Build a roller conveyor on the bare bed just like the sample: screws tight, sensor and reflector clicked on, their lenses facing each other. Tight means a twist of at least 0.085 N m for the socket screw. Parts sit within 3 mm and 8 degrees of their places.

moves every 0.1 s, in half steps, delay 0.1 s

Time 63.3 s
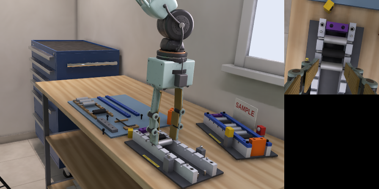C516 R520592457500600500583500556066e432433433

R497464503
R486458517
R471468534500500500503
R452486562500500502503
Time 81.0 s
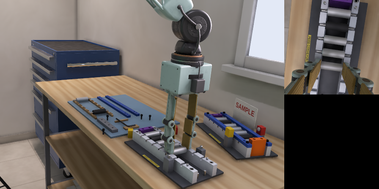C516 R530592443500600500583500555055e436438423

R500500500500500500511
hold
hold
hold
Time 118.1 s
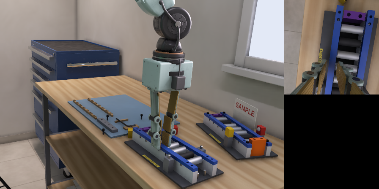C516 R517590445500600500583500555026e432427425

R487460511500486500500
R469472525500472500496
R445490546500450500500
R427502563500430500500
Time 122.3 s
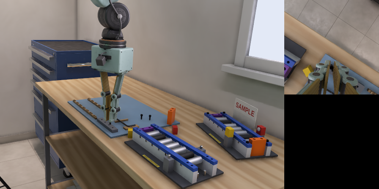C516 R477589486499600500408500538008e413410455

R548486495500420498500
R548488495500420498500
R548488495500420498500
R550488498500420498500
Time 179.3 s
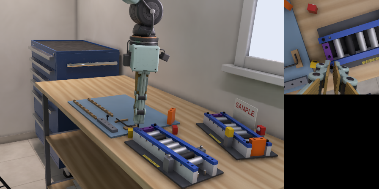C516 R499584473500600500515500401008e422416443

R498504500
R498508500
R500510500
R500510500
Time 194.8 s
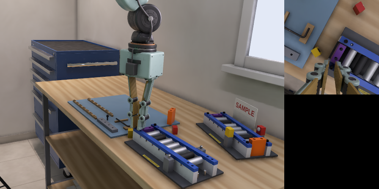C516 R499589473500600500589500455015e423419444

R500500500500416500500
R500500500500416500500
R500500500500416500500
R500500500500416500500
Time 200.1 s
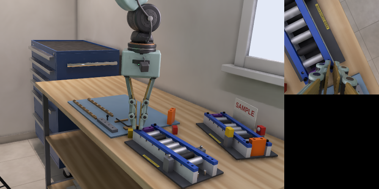C516 R499589473499600499401500516008e423420444

R501500502500584498500
R501500502500584500500
R501502502500582500500
R501502502502582499500
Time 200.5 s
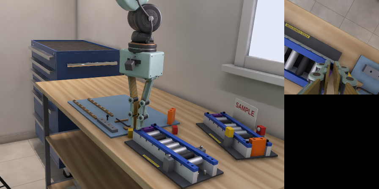C516 R499589473500600499429500570008e423420444

R501502502500584498500
R501502502500584500500
R503502503500582500500
R502502500502582500500
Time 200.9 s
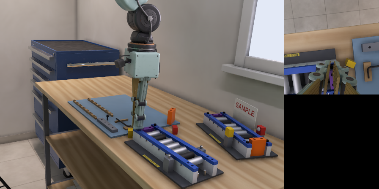C516 R499589473500600499475501597008e423419445

R502502500502582499500
R502502500500584498500
R501502502500584500500
R502502500500582500500
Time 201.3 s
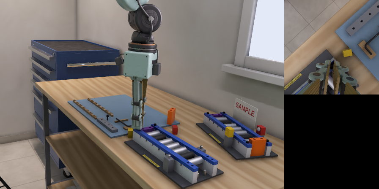C516 R499589473500600500543500590008e423419444

R502502500502582500500
R502502500500584498500
R502502500500584498500
R502502500500582500500
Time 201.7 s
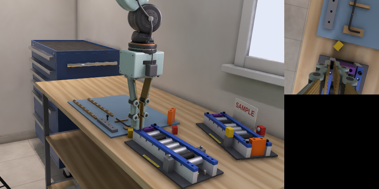C516 R499589473500600500587500549008e423419444

R502502500500582500500
R502502500500582500500
R502502500500584498500
R502502500500584500500
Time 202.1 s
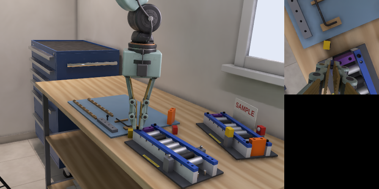C516 R499589473500600500600500490008e423419444

R502502500500584500500
R502502500500582500500
R502502500500582498500
R502502500500570498500
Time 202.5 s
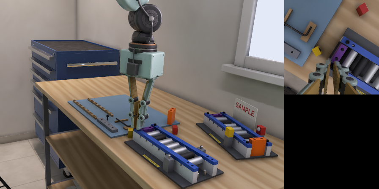C516 R499589473499600500580500440008e423420444

R502502500500546498500
R502502500500524500510
R502502500500508500507
hold
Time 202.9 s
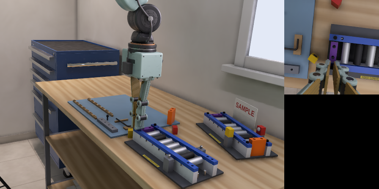C516 R499589473500600500552500415009e423419444

hold
hold
hold
R500498500500466500500
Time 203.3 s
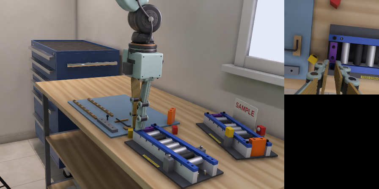C516 R499590473500600500553500415015e423420444

R500500500500432500500
R500500500500416500500
R498500500500414500500
R500500500500416500500
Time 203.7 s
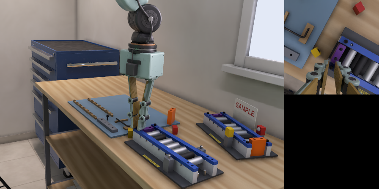C516 R499590473500600500586500449015e423420444

R500500500500416500500
R500500500500416500500
R500500500500416500500
R500500500500416500500
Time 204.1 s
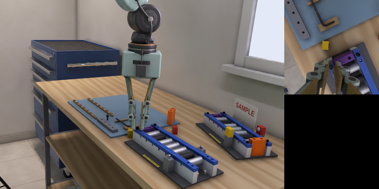C516 R499590473500600500599500516015e423419444

R500500500500416500500
R500500500500416500500
R500498500500416500500
R500500500500416500500
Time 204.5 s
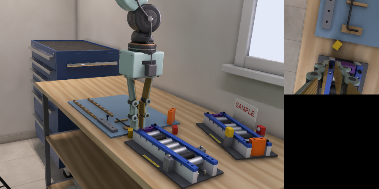C516 R499590473500600500570500571015e423419444

R500500500500416500500
R500500500500416500500
R500502500500416500500
R500500500500416500500
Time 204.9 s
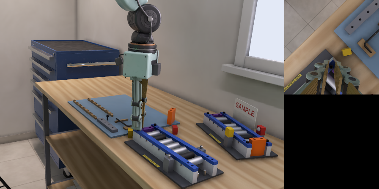C516 R499590473500600500516500599015e423419444

R500500500500416500500
R500500500500416500500
R500500500500416500500
R500500500500416500500
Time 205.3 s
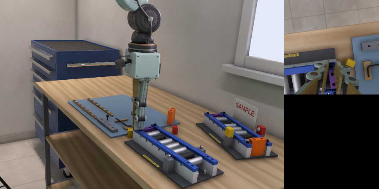C516 R499590473500600501455500589015e423419444

R500500500500416500500
R500500500500416500500
R500500500500416500500
R500500500500418500500
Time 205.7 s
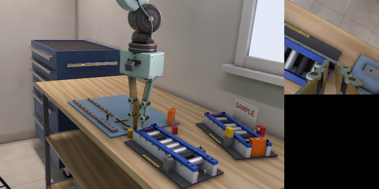C516 R499590473500600500415500553015e423419444

R500500500500418500500
R500500500500416500500
R500500500500416500500
R500500500500416498500
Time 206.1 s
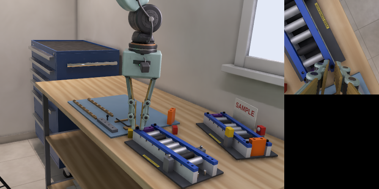C516 R499590473499600500401499486015e423420444

R500500500500416498500
R500500500500416500500
R500500500500416500500
R500500500500416500500
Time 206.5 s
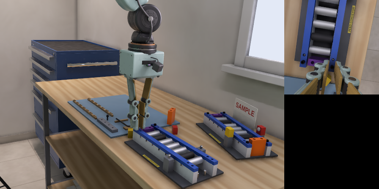C516 R499590473500600500428500430015e423419444

R500500500500416500500
R500500500500416500500
R500500500500416500500
R500500500500416500500
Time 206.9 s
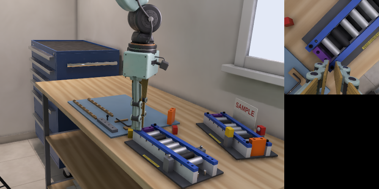C516 R499590473500600500482500402015e423419444

R500500500500426500485
R500502500500458500500
hold
R500500500500500500500
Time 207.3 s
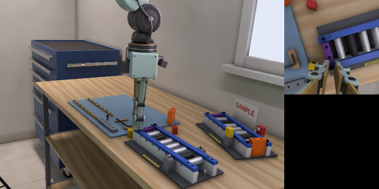C516 R499590473500600500517500401009e423420444

hold
hold
R500500500500510500500
R500500500500542500500
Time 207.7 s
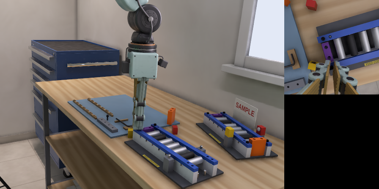C516 R499590473500600500514500401008e423420444

R500500500500570500500
R500500502500582500500
R500500502500582500500
R500500502500582500500
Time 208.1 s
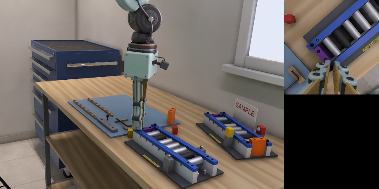C516 R499590473500600500460500409008e423420444

R500500502500584500500
R500500502500584500500
R501500502500582500500
R501500502500582500500
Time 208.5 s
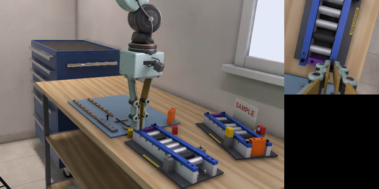C516 R499590473500600499414499449008e423420444

R501500502500584498500
R501500502500584498500
R501500502502582499500
R501500502502582500500
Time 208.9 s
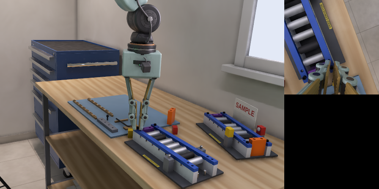C516 R499590473500600500400500508008e423419444

R501500502502584500500
R501500502500584500500
R501500502500582500500
R501500502500582500500
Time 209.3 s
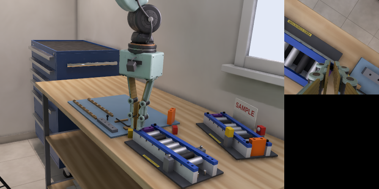C516 R499590473500600499423500564008e423420444

R501500502500582500500
R501500502502584499500
R501500502500584498500
R502500500500582500500
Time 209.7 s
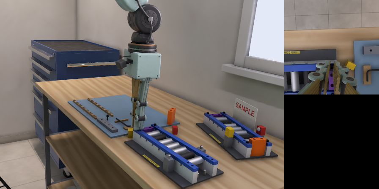C516 R499590473501600500475500597008e423419444

R503500503500582502500
R502500500502582499500
R502500500501584496500
R502500500500584498500
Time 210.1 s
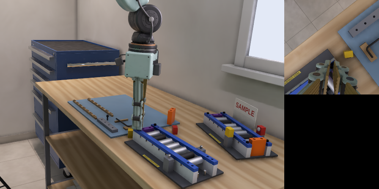C516 R499590473501600500535499594008e423419444

R501500502500582502500
R501500502502582500500
R501500502502582499500
R502500500500584498500
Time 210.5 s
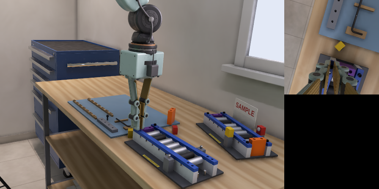C516 R499590473500600500583500556008e423420444

R502500500500584500500
R501500502500582500500
R501500502502582500500
R501500502500584498500
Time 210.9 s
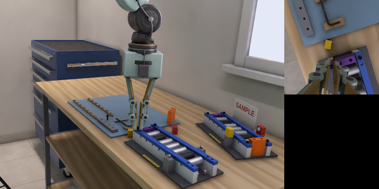C516 R499590473499600500600501506008e423420444

R502500500500584498500
R501500502500582498500
R501500502500582500500
R501500502500582500500
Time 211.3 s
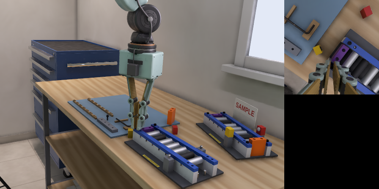C516 R499590473500600500585500447008e423419444

R502500500502572500500
R502500500502546499500
R502500500500522498510
R501500502498508500507
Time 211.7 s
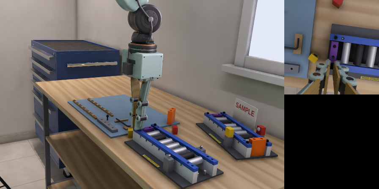C516 R499590473500600500553500415008e423419444

hold
hold
hold
hold
R500500500500464500500
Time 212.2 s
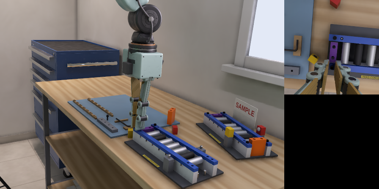C516 R499590473500600500552500415015e423420445

R500500500500430500500
R500500500500416500500
R500502500502416500500
R500500500502416500500
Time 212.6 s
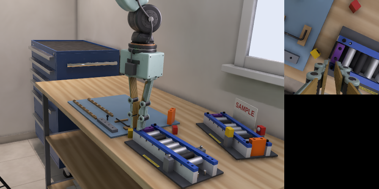C516 R499590473500600500586500448015e423420445

R500500498500416500500
R500500500500416500500
R500500500500416500500
R500500500500416500500
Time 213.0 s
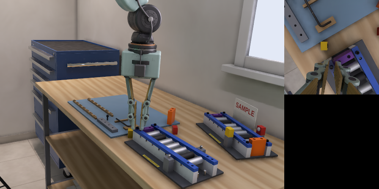C516 R499590473500600500600500508015e423420444

R500500500500416500500
R500500500500416500500
R500500500500416500500
R500500500500416500500
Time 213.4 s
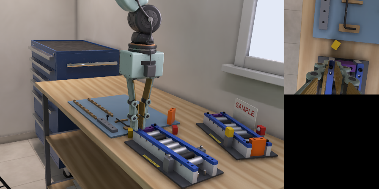C516 R499590473500600500576500565015e423420444

R500500500500416500500
R500500500500416500500
R500500500500416500500
R500500500500416500500
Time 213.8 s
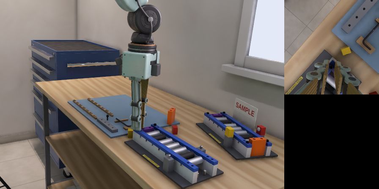C516 R499590473500600500531500595015e423419444

R500500500500416500500
R500498500500416500500
R500500500500416500500
R500502500500416500500
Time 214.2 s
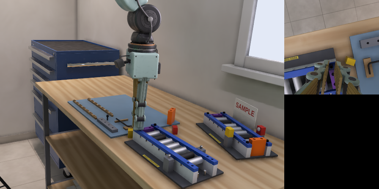C516 R499590473500600500462500593015e423419444

R500500500500416500500
R500500500500416500500
R500500500500416500500
R500500498500416500500
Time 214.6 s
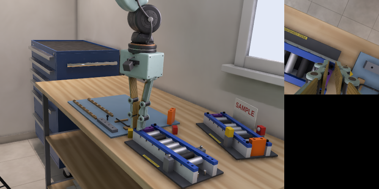C516 R499590473500600500415500553015e423420444

R500500500500416500500
R500500500500416500500
R500500500500416500500
R500500500500416500500
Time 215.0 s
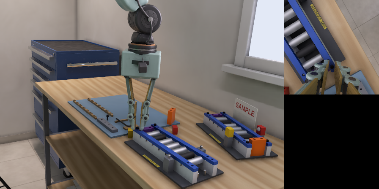C516 R499590473500600500400500493015e423420444

R500500500500416500500
R500500500500416500500
R500500500500416500500
R500500500500416500500
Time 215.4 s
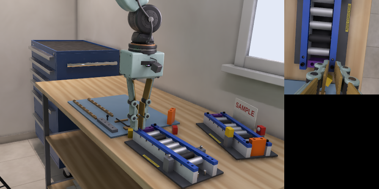C516 R499590473500600500418500442015e423420444

R500500500500416500500
R500500500500416500500
R500500500500418500500
R500500500500418500500
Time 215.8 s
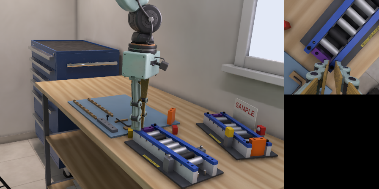C516 R499590473500600500475500403015e423420444

R500500500500426500485
R500500500500456500500
hold
hold
